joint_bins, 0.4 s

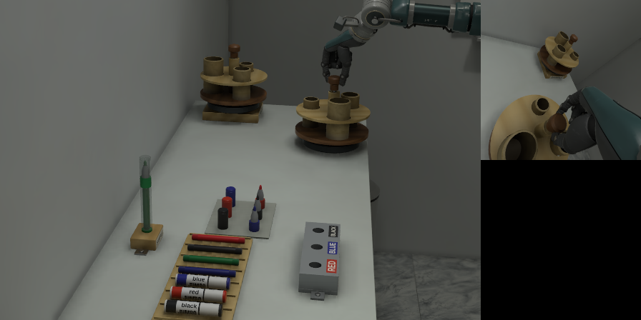R joints 78 86 -75 83 -118 64 -133, 507 -615 179, 1 -1 -100, 71 -71 1, 14, tips 11 28 125, 19 70 126, 6 45 70, -10 42 62, -21 40 56. Torso joints 717. Base. Camera 495 1391 723, 12 -92 -36, -99 -13 2

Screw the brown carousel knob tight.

128 128 128 128 128 128 128 48 126 110 133 125 146 132 128 128 128 128 128 128 128 128 128 128 128 128 128
